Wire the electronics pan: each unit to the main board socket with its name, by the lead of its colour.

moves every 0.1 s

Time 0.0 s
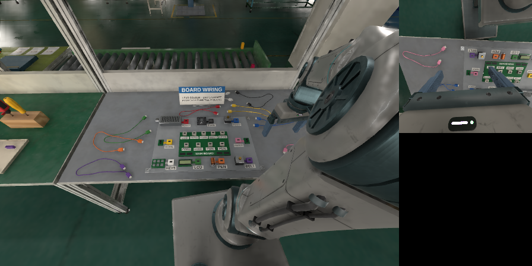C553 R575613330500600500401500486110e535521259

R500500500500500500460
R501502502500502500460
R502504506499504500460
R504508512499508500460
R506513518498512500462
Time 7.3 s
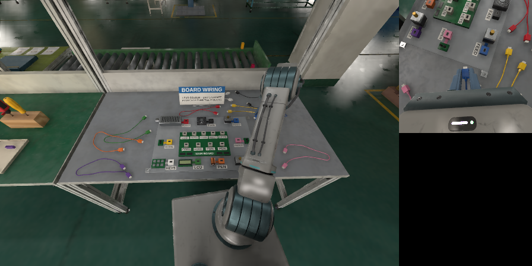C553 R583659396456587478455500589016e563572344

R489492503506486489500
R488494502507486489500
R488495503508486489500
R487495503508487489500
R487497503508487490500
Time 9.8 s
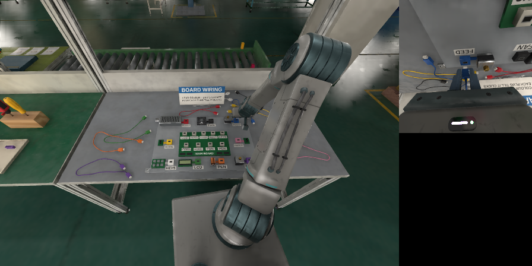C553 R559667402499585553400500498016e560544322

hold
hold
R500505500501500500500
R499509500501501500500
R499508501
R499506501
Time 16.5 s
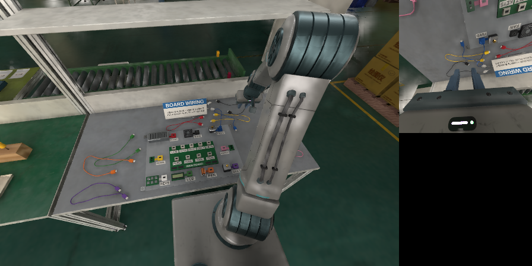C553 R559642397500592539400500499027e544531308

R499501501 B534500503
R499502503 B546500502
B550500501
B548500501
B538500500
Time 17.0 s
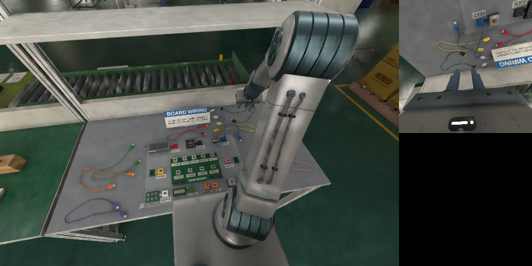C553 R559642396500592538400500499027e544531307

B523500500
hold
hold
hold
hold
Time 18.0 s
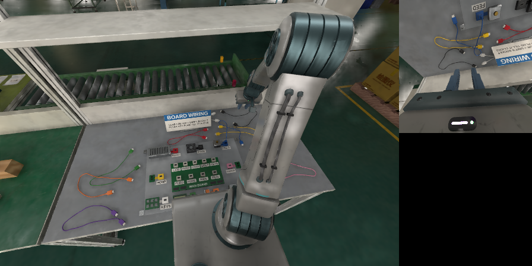C553 R559644396500594535400500499027e544533310

R503523496487498500500
R503525497485497499500
R504526497483497499500
R504526496482497499500
R504525496482497498500
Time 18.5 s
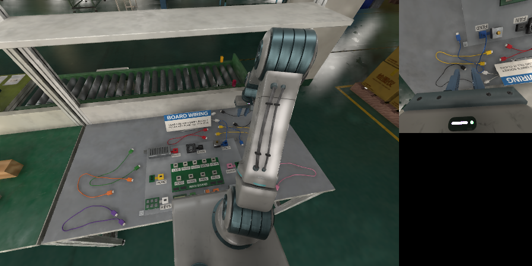C553 R561658394499600506400500493027e545543325

R503525497482497498500
R503525497482498498500
R504526496482498498500
R504525496483497498500
R503525497483497498500
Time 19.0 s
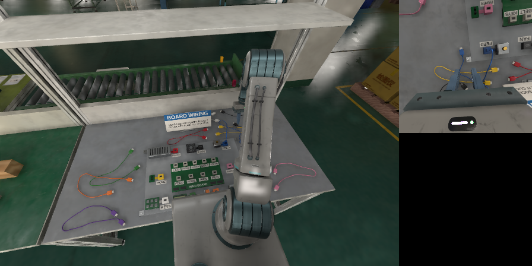C553 R563671392503596472401500488027e544560342

R504525497482497497500
R504526497482497497500
R504526497483497497500
R503526496483497497500
R503525496483497497500
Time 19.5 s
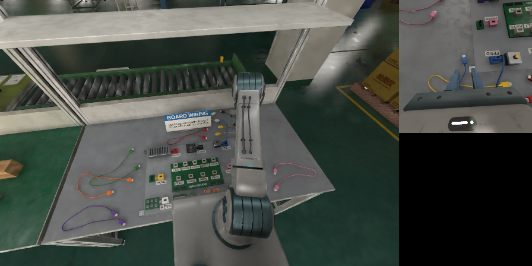C553 R565686390510581442402500483027e543586355

R503521498483497497500
R503515498485497497500
R502510498488498497500
R501505499492499498500
R500503500495499499500
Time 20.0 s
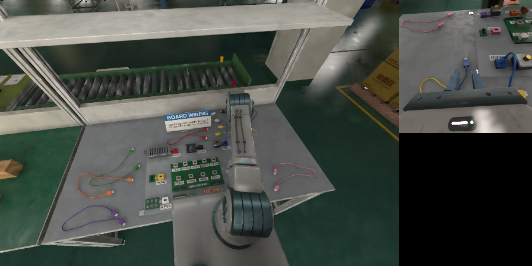C553 R566693389517563424402500479027e542610360

hold
hold
hold
hold
R501501495
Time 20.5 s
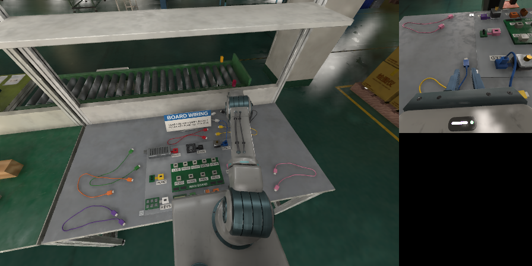C553 R566693389517562423402500478027e542612360

R502503490
R502504485
R503506482
R503509482
R503510485
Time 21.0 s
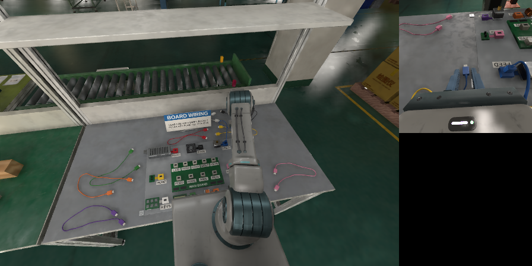C553 R567697381517562423402500478027e542605360

R502510490
R501508494
R500505497
R500503498
hold
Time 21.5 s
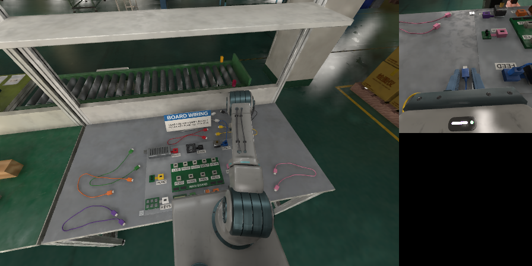C553 R568700378517562423402500478027e542605360

hold
R500500500500500500473
hold
hold
hold
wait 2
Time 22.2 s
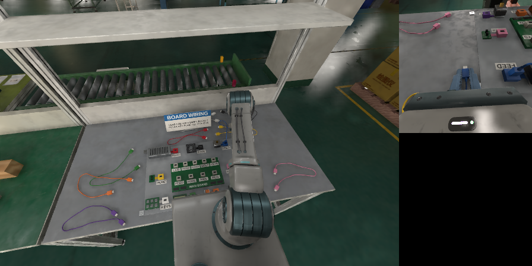C553 R568701378517562423402500478016e542605360

R500494500500499500500
R500489500500498500500
R500482500502496500500
R499477499504493501500
R498473499505489502500
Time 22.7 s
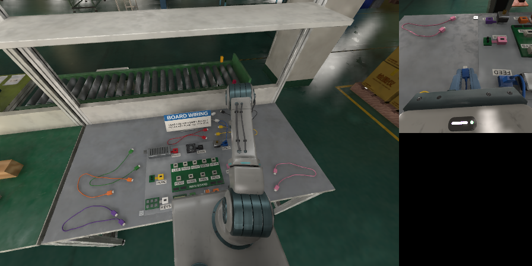C553 R568693378522564427404500472016e539596358

R496474498506487502500
R493475497507485503500
R490476496507484504500
R487478494507483504500
R484481492507483505500
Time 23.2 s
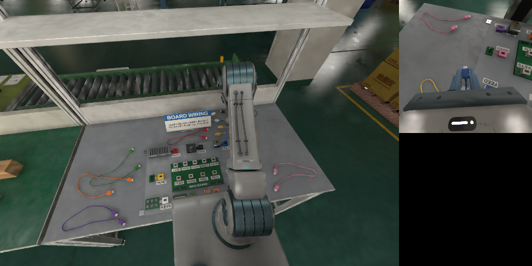C553 R562679375538576446418500443016e532572350

R481484491507483506500
R480487490507484506500
R478491490506483506500
R477493490505483506500
R477496489505484507500
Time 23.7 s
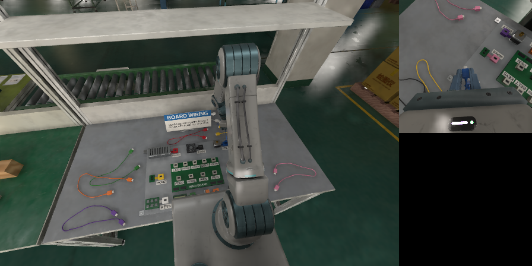C553 R551674370542585469440500420016e526554337

R477498488505484508500
R476499489504483508500
R476499489503483508500
R476499489503483508500
R477499489503483508500
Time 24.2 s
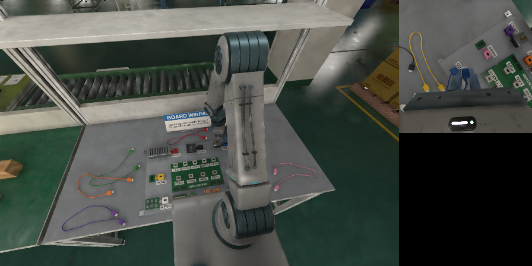C553 R537673364536593489469500405016e524544327

R477499488502484509500
R476499489502484509500
R477499489501483509500
R476500488500483509500
R477500488500483509500
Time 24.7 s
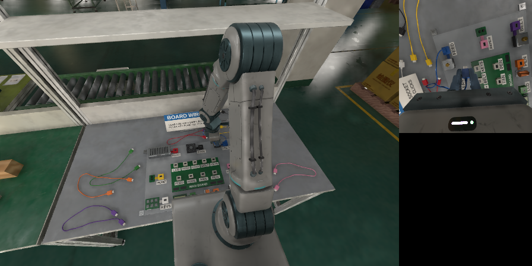C553 R524673358521598500501500400016e525538319

R477499488499483509500
R477499488499484509500
R477500488498484509500
R477499488498483509500
R478499487497483509500
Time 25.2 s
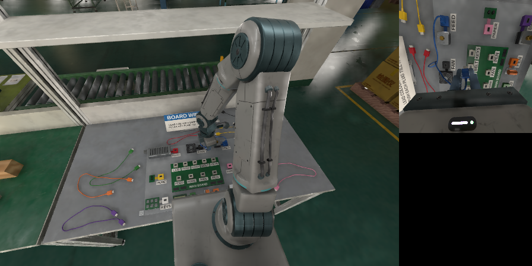C553 R512672351505600502533500406016e530535316

R478499486496483508500
R478500485496483508500
R478500485496484508500
R479499485495484508500
R479499485494483507500
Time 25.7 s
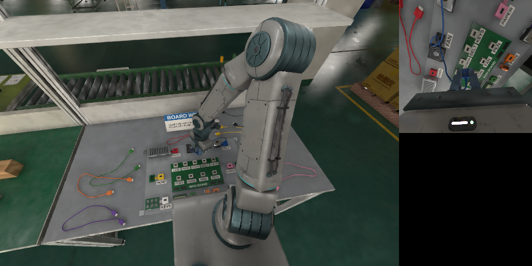C553 R500672343491599493561500421016e538537318

R480500485494483507500
R480500484494483507500
R480499483494483506500
R480500483493484506500
R480501483492484505500
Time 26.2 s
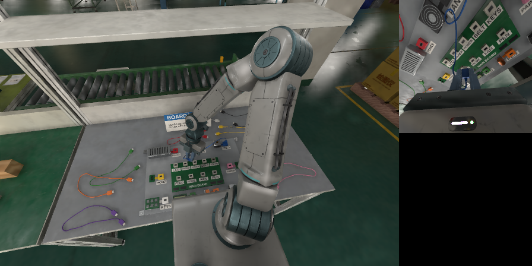C553 R488672334485596477583500444016e545543326

R481502483492483505500
R481503483492483504500
R481506483492483504500
R482510484492483503500
R484514486492484503500
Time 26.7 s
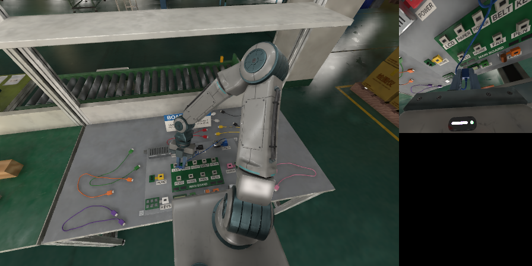C553 R478676325489590458597500474016e543555338

R486517488492484502500
R491521492491483501500
R494523495492483501500
R497520498492485501500
R500515499493486500500
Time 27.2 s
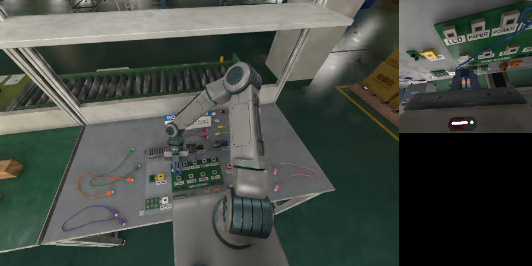C553 R474686322502582443600500504016e536575351

R500510500495489499500
R500506500496492499500
R500503500498495500500
hold
hold
R500500500500500500500
